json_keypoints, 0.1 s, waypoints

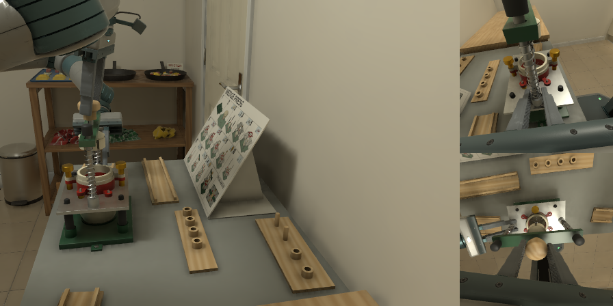R 462 -2 1097, -16 4 -99, -25 -97 0, 46. L 461 94 916, -1 -83 -56, -100 1 0, 24. Base. Camera 536 -932 1326, 25 90 -35, 97 -25 4
{"right": {"points": [481.6, -7.3, 1215.7, 470.0, 30.1, 1097.6, 453.6, -33.9, 1097.4]}, "left": {"points": [462.6, 194.2, 982.4, 439.6, 94.7, 915.7, 483.3, 94.1, 915.8]}, "base": [0.0, 0.0, 0.000]}

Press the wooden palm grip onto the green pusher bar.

{"right": {"points": [481.5, -7.5, 1209.9, 467.9, 23.1, 1091.7, 455.0, -27.4, 1091.6]}, "left": {"points": [462.6, 194.1, 983.1, 444.5, 95.0, 915.7, 478.4, 94.4, 916.0]}, "base": [-0.6, 0.6, 0.000]}
